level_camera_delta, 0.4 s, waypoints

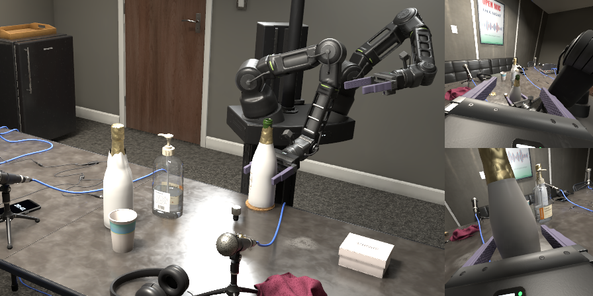R 164 697 1673, -68 19 -71, -72 0 69, 110. L 469 405 1769, -94 17 -28, -27 11 96, 110. Camera 811, 2 34 94, 100 -5 0

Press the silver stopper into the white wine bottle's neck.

R562479549501498500500 L500500501500500500500
